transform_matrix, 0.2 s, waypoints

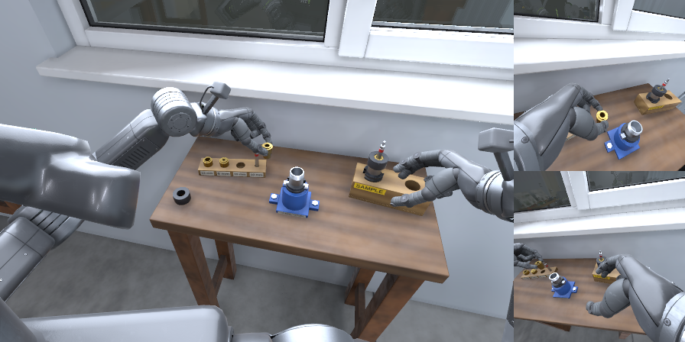R 348 -440 187, 32 60 -73, 88 -47 0, 60, tips 15 9 124, 24 84 125, 6 84 125, -10 41 66, -21 39 59. L 534 -217 138, -25 -64 -73, -93 37 0, 10, tips 15 -29 124, 15 -64 125, 7 -45 63, -10 -43 56, -22 -42 50. Camera 9 -175 586, 71 -3 -71, -7 -100 -2
right matrix: 0.344 0.883 0.320 0.348 0.645 -0.470 0.603 -0.440 0.682 -0.001 -0.731 0.187; gripper: 0.060; thumb: 0.015 0.009 0.124; index: 0.024 0.084 0.125; middle: 0.006 0.084 0.125; ring: -0.010 0.041 0.066; little: -0.021 0.039 0.059
left matrix: -0.269 -0.930 -0.249 0.534 -0.680 0.367 -0.635 -0.217 0.682 -0.002 -0.731 0.138; gripper: 0.010; thumb: 0.015 -0.029 0.124; index: 0.015 -0.064 0.125; middle: 0.007 -0.045 0.063; ring: -0.010 -0.043 0.056; little: -0.022 -0.042 0.050

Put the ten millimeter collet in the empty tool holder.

right matrix: 0.344 0.883 0.320 0.348 0.645 -0.470 0.602 -0.440 0.682 -0.001 -0.731 0.187
left matrix: -0.208 -0.959 -0.194 0.501 -0.701 0.284 -0.654 -0.249 0.682 0.000 -0.731 0.155; gripper: 0.000; thumb: 0.016 -0.039 0.121; index: 0.017 -0.054 0.122; ring: -0.010 -0.044 0.055
